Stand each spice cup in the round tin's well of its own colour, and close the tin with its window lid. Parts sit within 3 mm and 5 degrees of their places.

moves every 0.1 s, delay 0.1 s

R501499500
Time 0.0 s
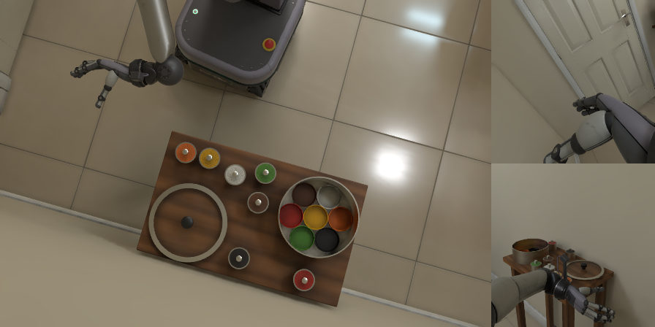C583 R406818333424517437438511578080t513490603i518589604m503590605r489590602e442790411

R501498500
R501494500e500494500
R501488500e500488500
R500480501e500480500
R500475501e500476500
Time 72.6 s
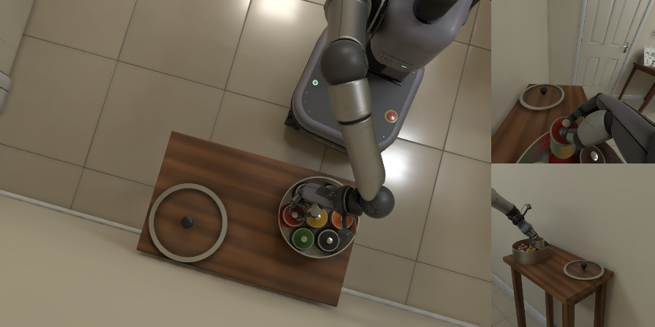C583 R528816260454575453429500570003t513527604i513548606m506538553r491536547e546755328

R501532501
R500529500
R500524500
R501518501
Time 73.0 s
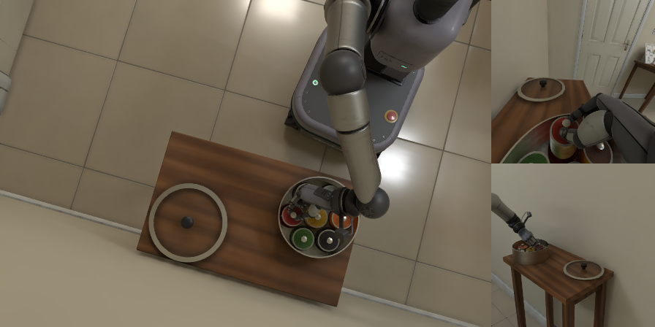C583 R528827260454575453429500570003t513527604i513548606m506538553r491536547e546759325

R501513501
R501509501
R501507501t501507498i501492497
Rt500502499i500497499
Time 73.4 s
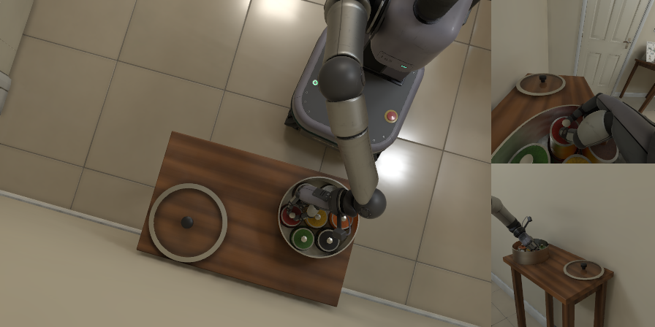C583 R528832260454575453429500570003t513527604i513548606m506538553r491536547e546762323

R501502501t500499500i500501500
Rt500498500i500502500
R500500500t500497500i499504500
Rt500496500i499504500
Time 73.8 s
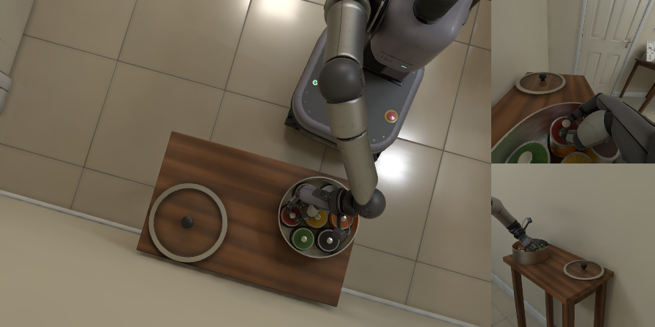C583 R528833260454575453429500570006t512525604i513550606m506538553r491536547e546762323

Rt500496500i499507500m500498503r500499504
Rt501499500i500505500m500498504
Rm500499506r500499504
R501494501t500501500m500500503r501499505
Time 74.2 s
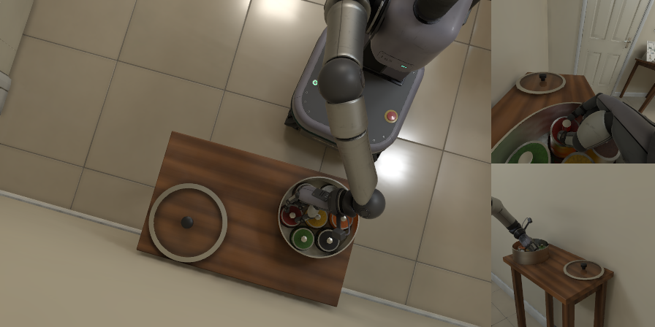C583 R528833260454575453429500570012t512521604i512556606m506536555r491535549e546762323

R501486501m500500502
R496475501500497500500m499500502r500500504e499484511
R486465500500493500500r500500502
R470464499500488500500t500492500i500508500
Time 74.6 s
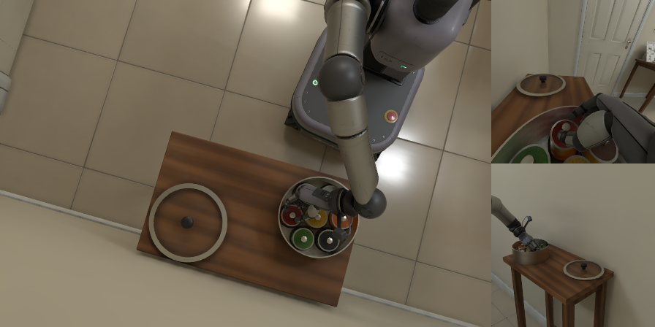C583 R528830260454575453428500570012t513522604i513557606m506536559r492534554e546760324

R452471498500485500500t500488500i500511500m500500502
R439483497500483499500
R432493496501482499500m500501502
R430501496501481500500
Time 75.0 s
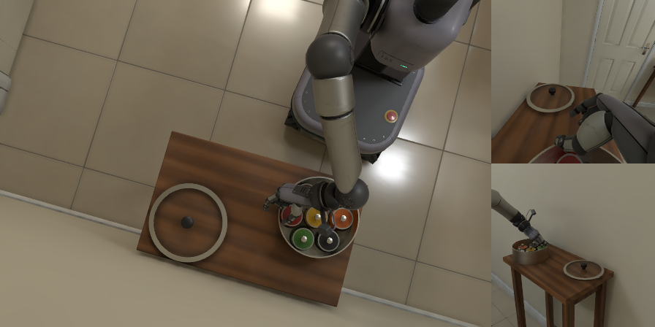C583 R515820259462576447418500558026t512513604i513567606m505536561r492534555e538753333

R429507496500481500500
R430511496500481500500
R430515496500481500500
R434517497500482500500
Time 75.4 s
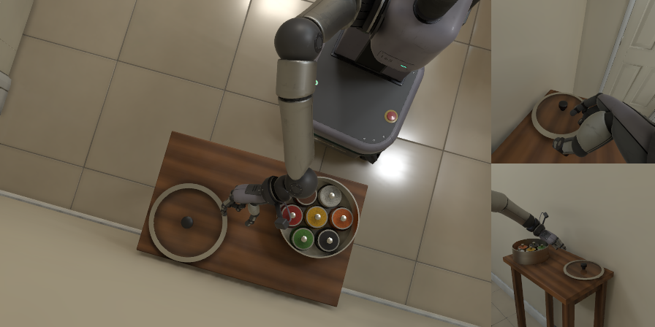C583 R491822257475576440408500539029t512510604i513568606m505537562r492534555e523755341

R440518497500484500500
R451518498500486501500
R462516498500489501500
R474514499500492501500
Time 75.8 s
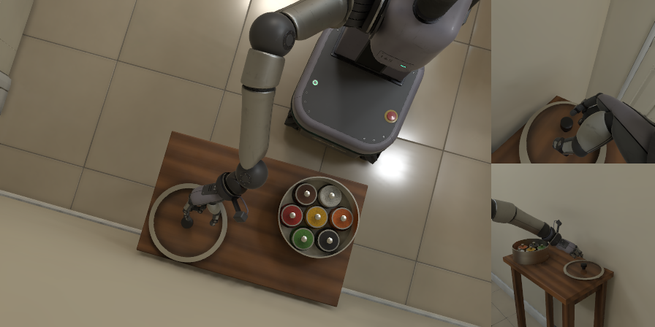C583 R471828256487577437402500520030t512510604i513568606m505537562r492534555e512762345

R485510499500495500500
R493507500500497500500
hold
hold
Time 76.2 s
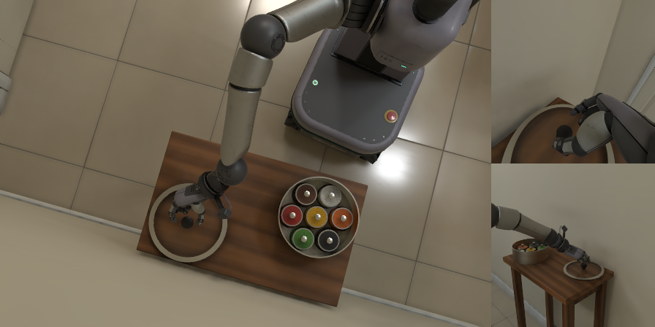C583 R464832256492577436401500513030t512510604i513568606m505537562r492534555e509766346

hold
hold
R501504500499500500500
R501510499
R501514500
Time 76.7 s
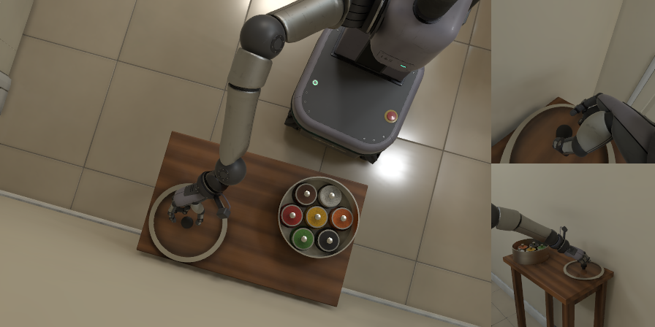C583 R464833256492577436401500512030t512510604i513568606m505537562r492534555e509766346

R501515500t500501500
R501513500t500506500i500495500m500500499
R501510500t500504500i500497500m501500500
R501506500t500511500i500489500m500499500
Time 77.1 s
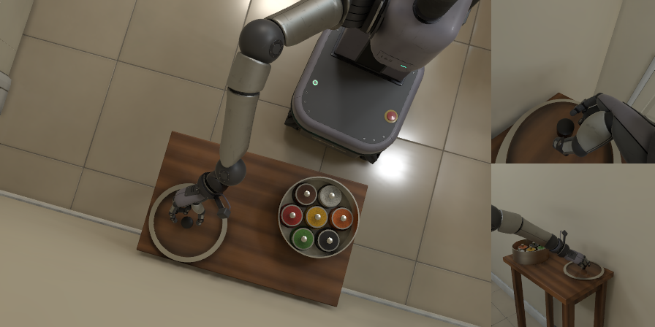C583 R464838256492576436401500512028t512511604i513567606m505537562r492534555e508769344

R501504500t500503500i500496499m500500501
Rt501509499i501489498m500500498r500500498
Rt500499500i500496500m500501500r499500500
Rt500506499i500492499m500500499r500500499
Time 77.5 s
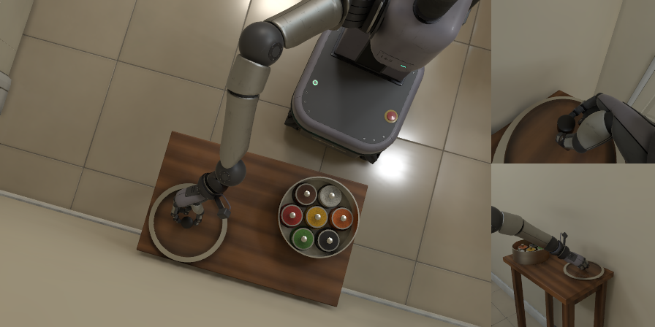C583 R464840256492576436401500512016t513518604i513559605m505537562r492534555e508770344

Rt501513497i501487497m500500498r500500498
Rt501518495i502483494
Rm500500497r500500498
R501496501t502519495i503482494m500500497r500500498
R501491501r500500498
R503482501500499500500m500500497r500500498
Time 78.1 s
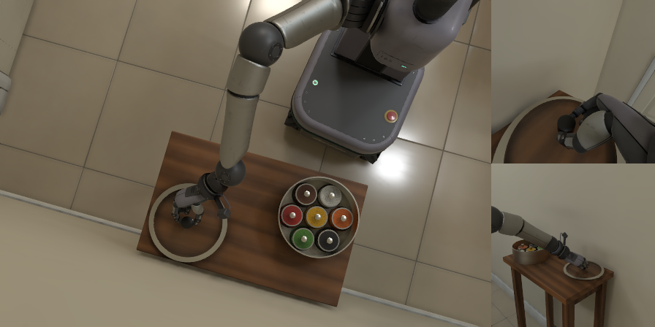C583 R464840255492576436401500512014t512520604i512556605m505537558r492534552e508770344

R506473501499498500500r500500498
R513466501499496500500
R523460502500495500500m500500498r500501498
R535459503500494500500
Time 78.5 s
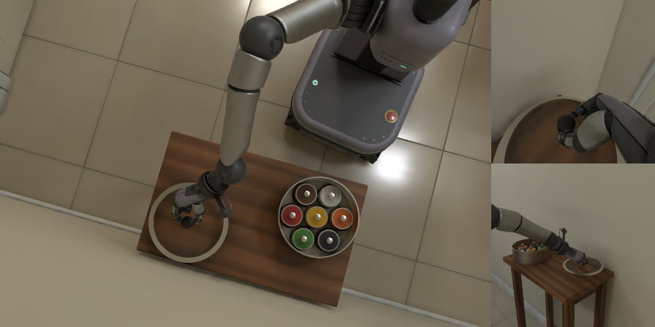C583 R465833256494576435401500510014t512520604i513556605m506537555r492534550e508766346

R547462503500494500500
R555467504500493501500m500501498r500501499
R560473504500493501500
R563478504500493500500
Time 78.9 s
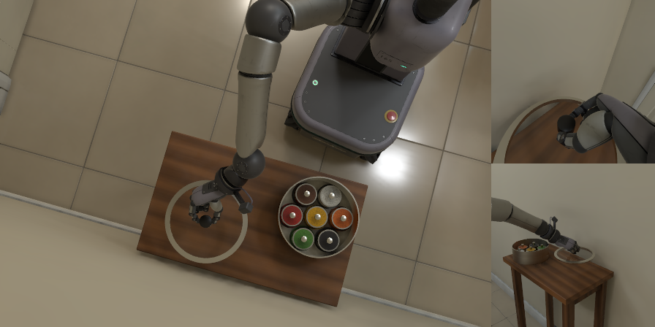C583 R479821256498576435400500503014t512520604i513556605m506537554r492535548e512757352

R564482504500493500500
R565486504500493500500
R566489504500493500500
R566492504501493500500
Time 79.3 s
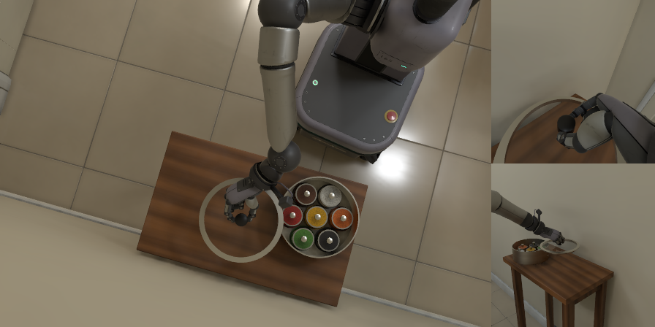C583 R499815257503576435400500495014t512520604i513556605m506538552r492536548e518750354

R566494504501492500500
R564497504500493500500
R560499504500493500500
R553501504500494500500
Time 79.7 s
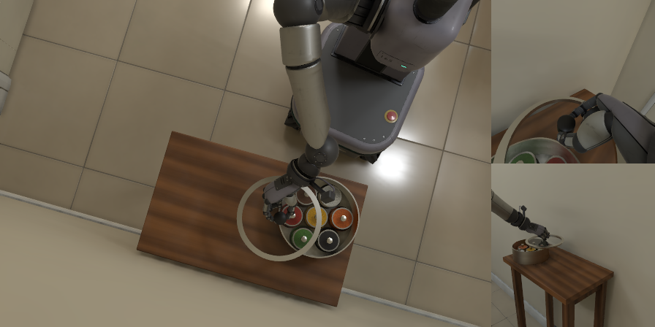C583 R521813258509576436401500487014t512520604i513556605m506538552r492536548e525745353

R545502503500495500500
R537504503500496500500
R529505502500497500500
R521506502500497500500
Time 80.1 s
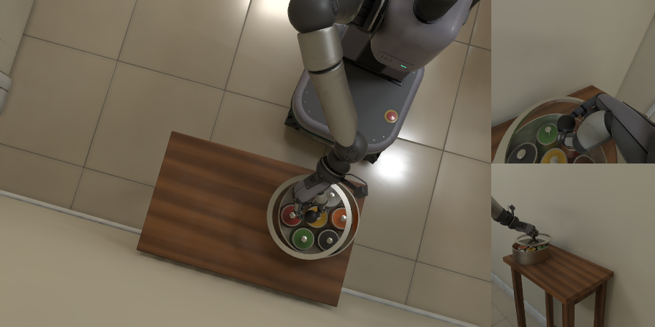C583 R537814258512576436402500481014t512520604i513556605m506538552r492536548e531743351

R513505501
R507503501
hold
hold
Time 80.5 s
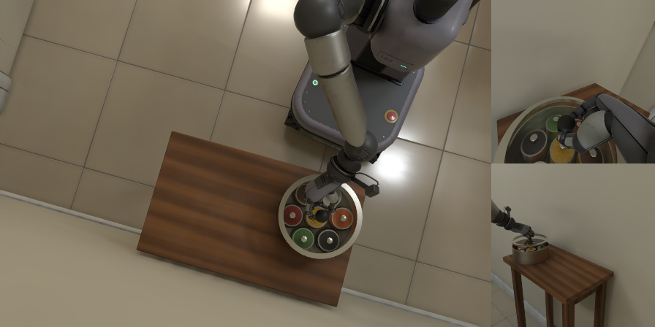C583 R543816259514576437402500478014t512520604i513556605m506538552r492536548e534743349

hold
R500507500500500499500
R500514499499500498500
R500517499
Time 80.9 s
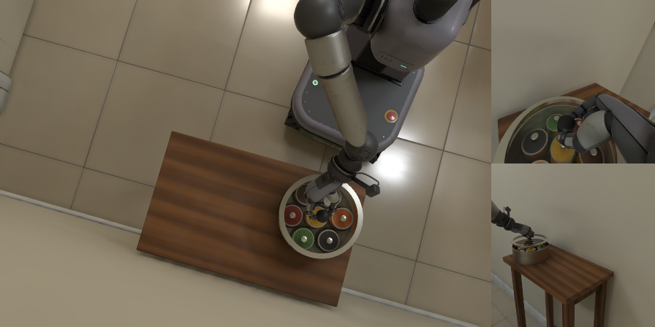C583 R543817259514576437402500478014t512520604i513556605m506538552r492536548e534743348

R501513500
R501509501
R501507501
R501506501
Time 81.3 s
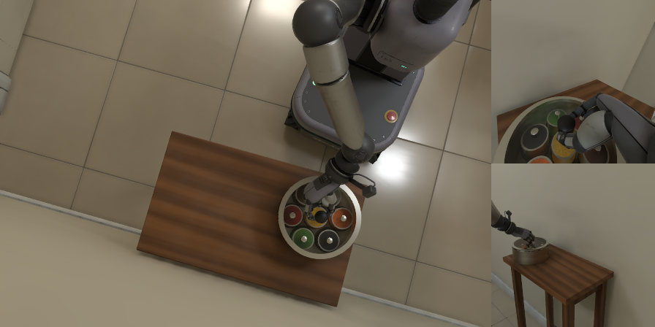C583 R543822258515575436402501478014t512520604i513556605m506538552r492536548e533745346

R501505500t502514497i502486496r500501499
R501504500t501505499i501495499r500500499
Rt500499500i500501500r500499500
Rt500498500i500502500r500499501
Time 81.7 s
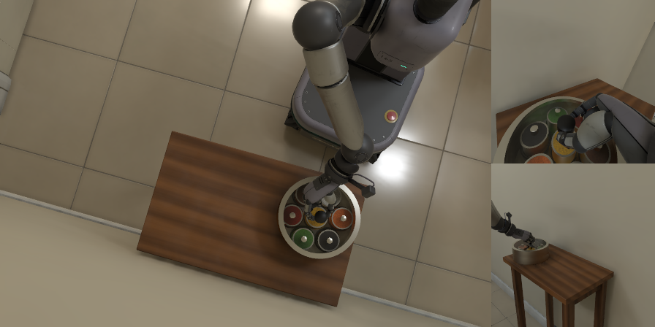C583 R543824258515575436402501478015t513520604i513556605m506538552r492536547e533746344

Rt500497500i500503500r500500501
Rt500496500i500504500
Rt500493500i500508500m500499504r500499503
Rt500495500m500498506r500499505
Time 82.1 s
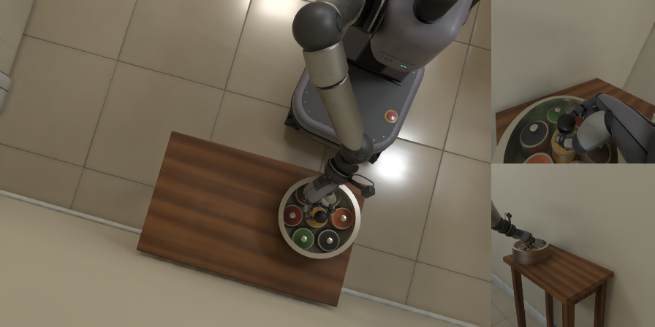C583 R543824258515575436402501478020t513516604i513560605m506538552r492535548e533746344

Rt500497500m500499507r500498505
Rm500500505r500499505
R500495501m500501504r500500503
R500487501
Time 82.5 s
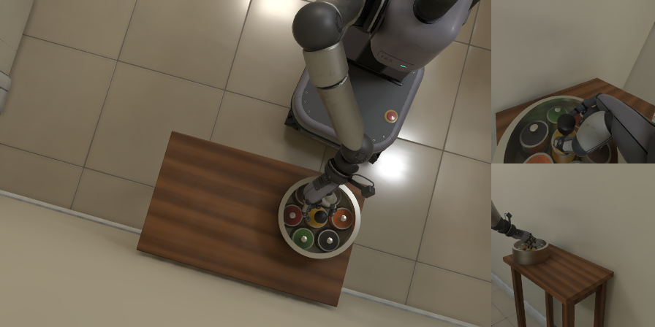C583 R543824258515575436402501478027t512512604i513566605m506536559r492533553e533746344

R502477505
R504466511m500500501
R505459521
R506453529501500500500e491485543
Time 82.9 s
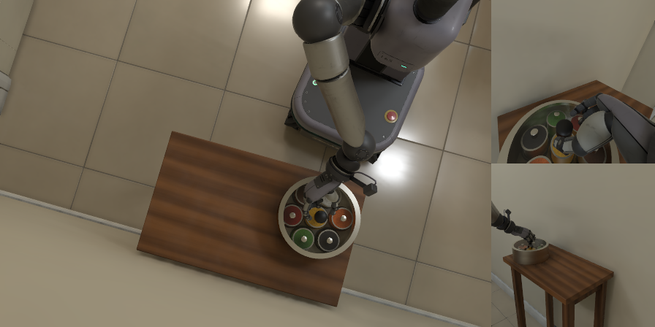C583 R543818260515575436402501478027t512512604i513567605m506537562r492534555e533744348

R506452533501500501500e479493543
R505455532e471502538
R503463528501500501500e469509529
R502473523e473511521
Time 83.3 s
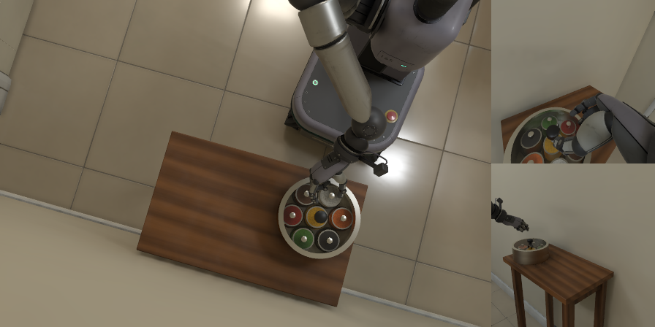C583 R545803270515576436402501478027t512511604i513567605m506537562r492534555e528740362

R501485517e478511512
R501495509e485509503
R500501503e490507498
hold
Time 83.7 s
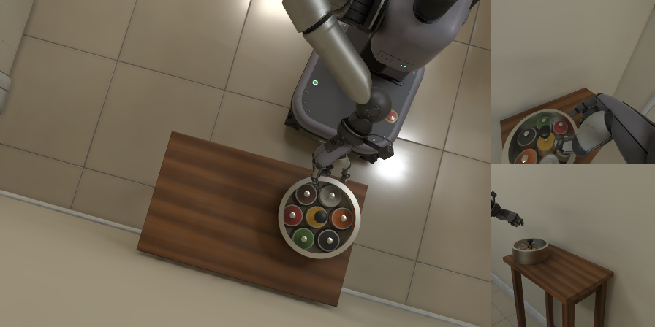C583 R545796276514576437402501478027t512512604i513567605m506537562r492534555e520744368

hold
hold
hold
hold
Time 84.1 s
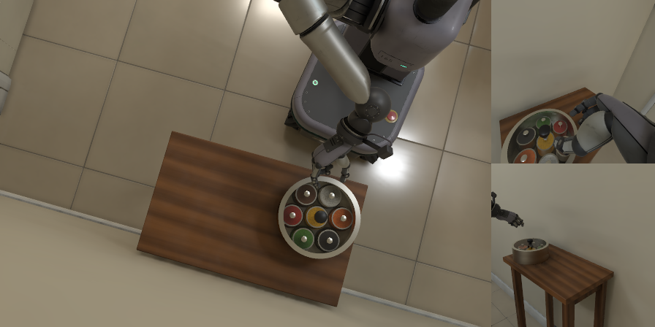C583 R545797276514576437402501478027t512512604i513567605m506537562r492534555e519745367

hold
hold
hold
hold
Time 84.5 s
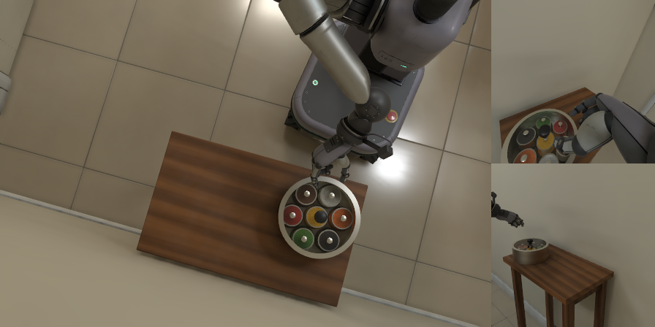C583 R545797276514576437402501478027t512512604i513567605m506537562r492534555e519745367

hold
hold
hold
hold
